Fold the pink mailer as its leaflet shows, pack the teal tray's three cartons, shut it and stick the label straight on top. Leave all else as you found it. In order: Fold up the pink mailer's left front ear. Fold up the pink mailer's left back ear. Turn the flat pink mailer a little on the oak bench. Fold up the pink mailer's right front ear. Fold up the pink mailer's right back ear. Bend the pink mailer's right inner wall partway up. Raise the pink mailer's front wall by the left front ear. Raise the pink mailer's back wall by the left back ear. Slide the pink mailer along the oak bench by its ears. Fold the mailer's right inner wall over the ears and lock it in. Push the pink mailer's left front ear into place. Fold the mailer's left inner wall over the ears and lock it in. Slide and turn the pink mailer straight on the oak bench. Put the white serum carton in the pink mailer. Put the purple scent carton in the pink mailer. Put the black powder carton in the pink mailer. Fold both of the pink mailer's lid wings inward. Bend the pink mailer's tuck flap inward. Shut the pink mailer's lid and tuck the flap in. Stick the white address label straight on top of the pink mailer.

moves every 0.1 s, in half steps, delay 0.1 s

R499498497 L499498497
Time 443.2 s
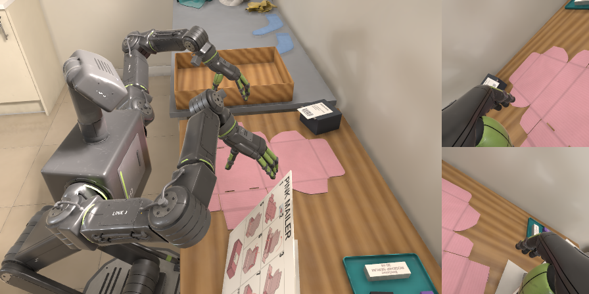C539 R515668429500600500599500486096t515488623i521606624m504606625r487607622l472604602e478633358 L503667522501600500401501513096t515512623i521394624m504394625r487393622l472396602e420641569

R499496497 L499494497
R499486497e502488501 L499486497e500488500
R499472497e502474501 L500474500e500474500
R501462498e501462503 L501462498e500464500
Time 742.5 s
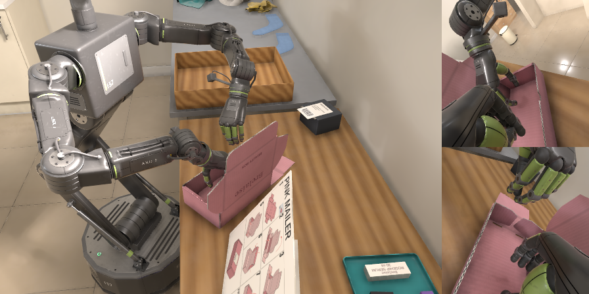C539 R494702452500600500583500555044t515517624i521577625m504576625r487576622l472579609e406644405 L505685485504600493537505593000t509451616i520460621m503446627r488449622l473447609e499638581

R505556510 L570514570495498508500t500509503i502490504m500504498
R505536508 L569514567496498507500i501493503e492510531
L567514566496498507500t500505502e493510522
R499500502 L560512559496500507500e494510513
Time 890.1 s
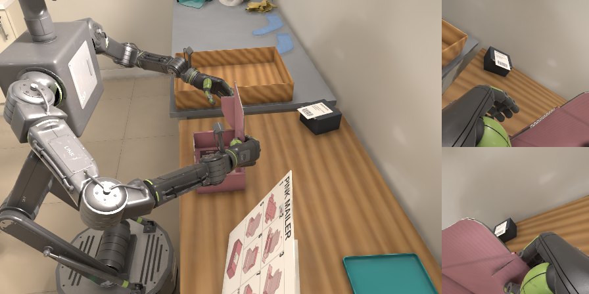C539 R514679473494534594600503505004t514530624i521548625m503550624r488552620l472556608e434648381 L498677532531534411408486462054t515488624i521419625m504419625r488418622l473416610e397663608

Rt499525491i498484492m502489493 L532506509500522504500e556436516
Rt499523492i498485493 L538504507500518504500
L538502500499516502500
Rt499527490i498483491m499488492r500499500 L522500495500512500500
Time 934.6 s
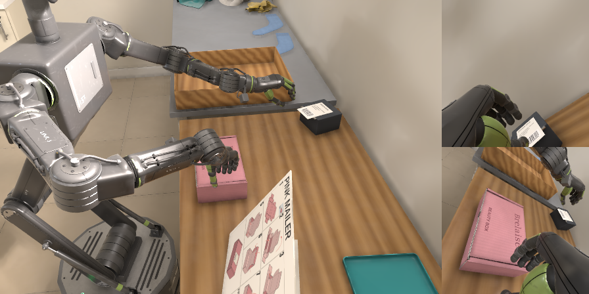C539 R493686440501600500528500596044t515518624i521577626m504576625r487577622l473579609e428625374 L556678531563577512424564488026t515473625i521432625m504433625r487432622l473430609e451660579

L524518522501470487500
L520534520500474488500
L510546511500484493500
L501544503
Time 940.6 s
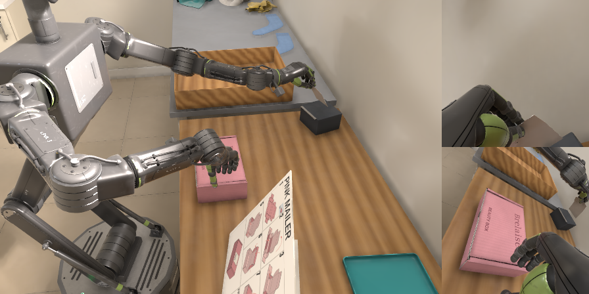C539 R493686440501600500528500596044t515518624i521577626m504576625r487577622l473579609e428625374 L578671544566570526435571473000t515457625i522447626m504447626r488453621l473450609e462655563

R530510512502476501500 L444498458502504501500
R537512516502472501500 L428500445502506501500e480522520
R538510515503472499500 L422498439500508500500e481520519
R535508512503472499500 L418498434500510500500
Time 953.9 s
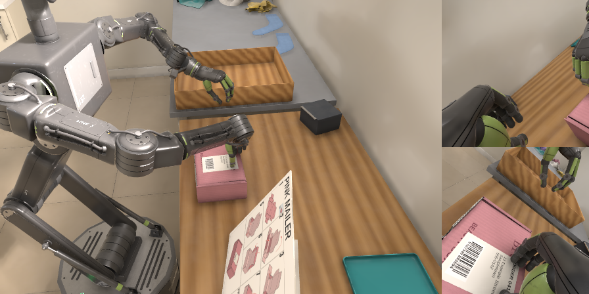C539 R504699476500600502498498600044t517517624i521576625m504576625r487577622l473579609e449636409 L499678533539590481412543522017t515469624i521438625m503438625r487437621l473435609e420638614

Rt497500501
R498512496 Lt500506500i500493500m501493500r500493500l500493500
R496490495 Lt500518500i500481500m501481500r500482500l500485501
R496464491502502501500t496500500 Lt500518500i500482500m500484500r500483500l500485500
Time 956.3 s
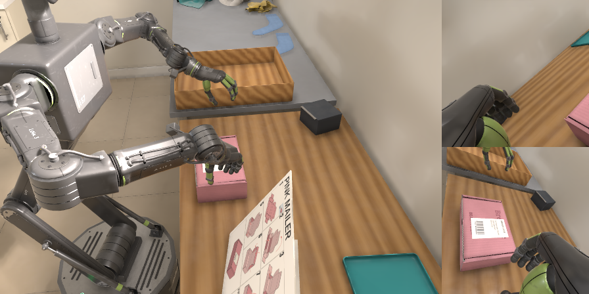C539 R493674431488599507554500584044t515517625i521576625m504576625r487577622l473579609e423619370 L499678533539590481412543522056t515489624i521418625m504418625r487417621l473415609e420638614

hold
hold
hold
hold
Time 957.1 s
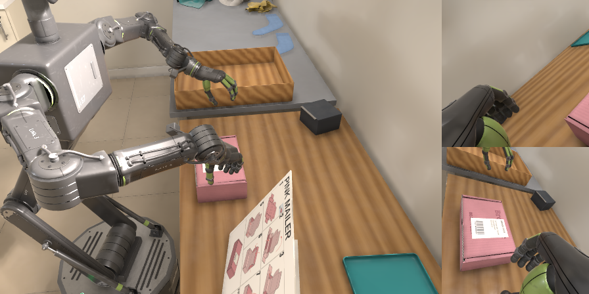C539 R493674431488599507554500584044t515517625i521576625m504576625r487577622l473579609e423619370 L499678533539590481412543522056t515489624i521418625m504418625r487417621l473415609e420638615

done
